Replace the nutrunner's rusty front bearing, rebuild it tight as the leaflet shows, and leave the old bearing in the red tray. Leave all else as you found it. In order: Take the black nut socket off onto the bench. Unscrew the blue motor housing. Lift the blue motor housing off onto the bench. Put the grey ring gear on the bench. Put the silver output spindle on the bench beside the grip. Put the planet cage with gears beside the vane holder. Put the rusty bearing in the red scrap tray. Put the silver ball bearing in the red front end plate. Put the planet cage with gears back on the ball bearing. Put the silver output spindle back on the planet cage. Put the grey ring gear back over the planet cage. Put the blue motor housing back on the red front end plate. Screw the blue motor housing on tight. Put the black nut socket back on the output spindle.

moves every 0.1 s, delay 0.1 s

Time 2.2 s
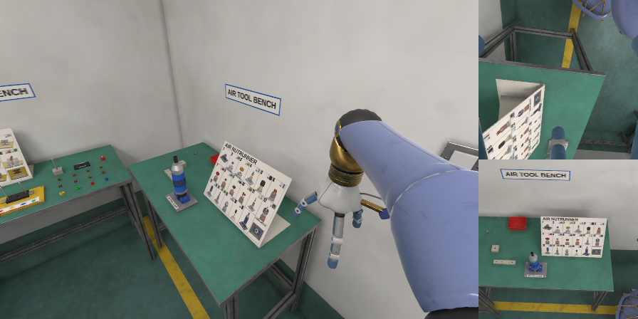C530 R552599337501600500404501471142t500418647i571541647m429541647e537538257

hold
R500497500
R500491500e500491500
R500482500e500482500
R500475500e500477500
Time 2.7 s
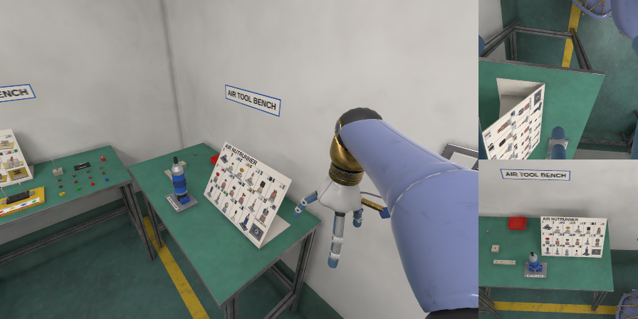C530 R552598337501600500404501471142t500418647i571541647m429541647e537540257

R500473500e500478500
R500475500e500478500
R500478500e500478500
R500484500e500479500
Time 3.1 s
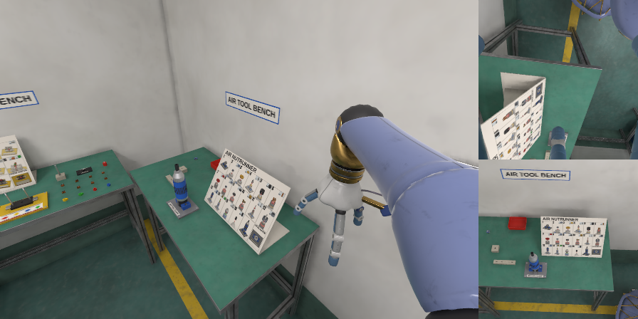C530 R552597337501600500404501471142t500418647i571541647m429541647e537540257

R500491500e500484500
hold
hold
hold
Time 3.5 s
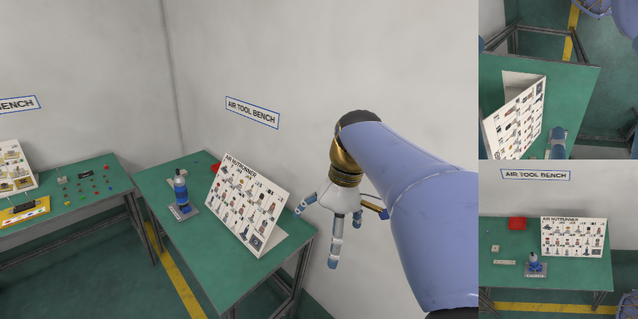C530 R552599337501600500404501471142t500418647i571541647m429541647e537538257

hold
hold
B501503498
B503509494
B506516490
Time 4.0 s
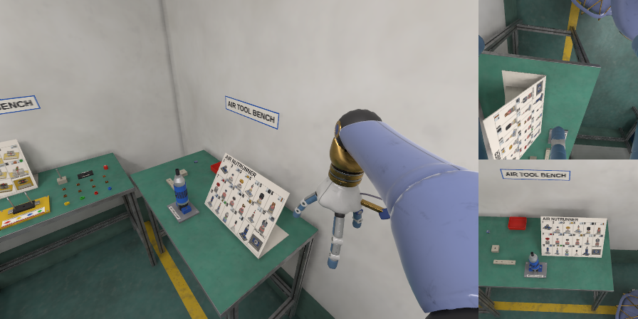C530 R551599337501600500404501471142t500418647i571541647m429541647e537538257

B510524485
B513531480
B515538475
B518544471
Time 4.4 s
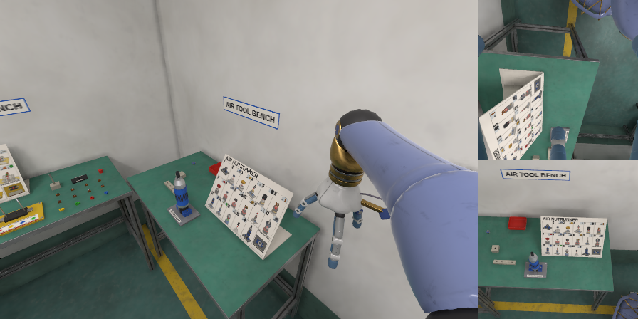C530 R552599337501600500404501471142t500418647i571541647m429541647e539538257

B521551467
B523555465
B525560461
B526562459
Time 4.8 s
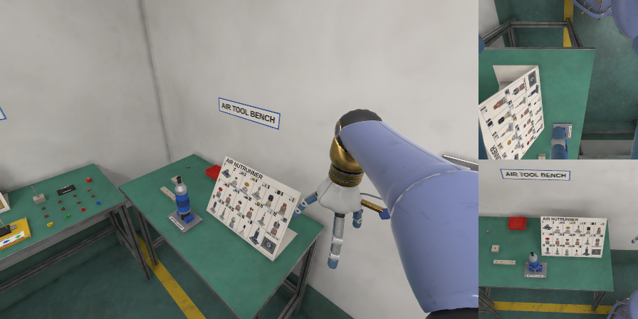C530 R552599337501600500404501471142t500418647i571541647m429541647e540538257

B528566457
B528567457
B529570455
B529569455
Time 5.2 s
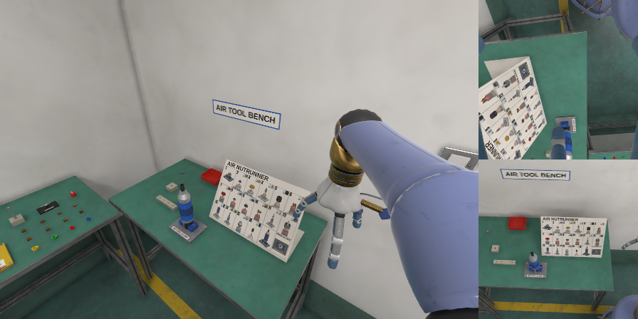C530 R552599337501600500404501471142t500418647i571541647m429541647e541538257

B529568456
B528566457
B527564458
B526562460
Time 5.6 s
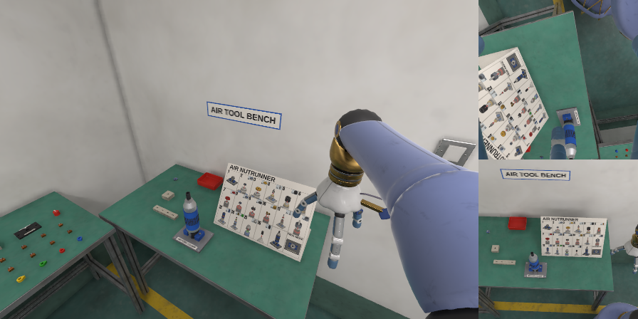C530 R552599337501600500404501471142t500418647i571541647m429541647e540538257

B523557464
B521552467
B519546470
B517540474
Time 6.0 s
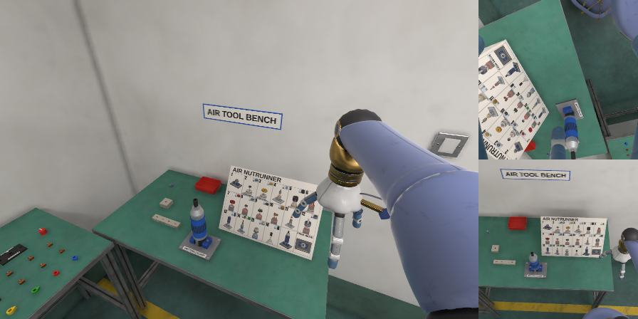C530 R552599337501600500404501471142t500418647i571541647m429541647e540538257

B514534478
B510527483
B507520487
B504512492
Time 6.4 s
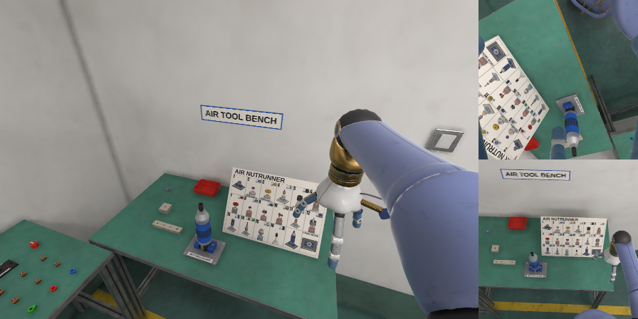C530 R552599337501600500404501471142t500418647i571541647m429541647e538538257

B503505497
B504504499
B508508498
B513514497
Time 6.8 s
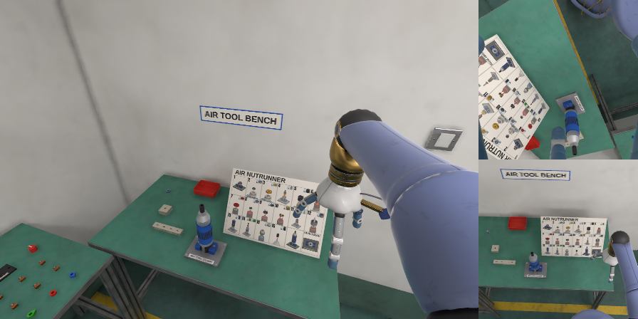C530 R551599337501600500404501471142t500418647i571541647m429541647e537538257

B518519496
B523523494
B528528493
B533534492
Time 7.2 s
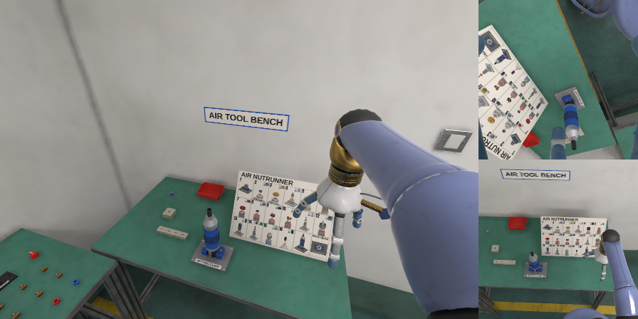C530 R552599337501600500404501471142t500418647i571541647m429541647e537538258

B536538491
B540542490
B543545489
B546547488
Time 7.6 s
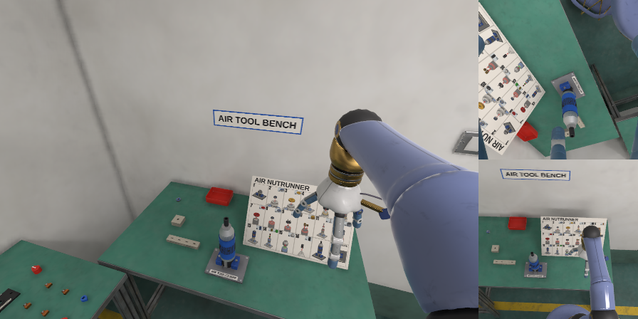C530 R552599337501600500404501471142t500418647i571541647m429541647e540538256

B549550487
B551552487
B552554487
B552553487
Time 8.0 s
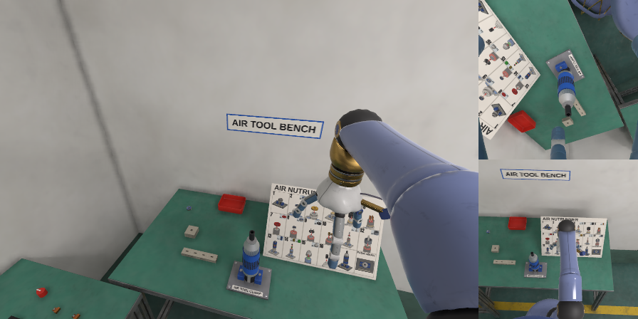C530 R552599337501600500404501471142t500418647i571541647m429541647e541538256

B553555486
B552554487
B551552487
B550551487
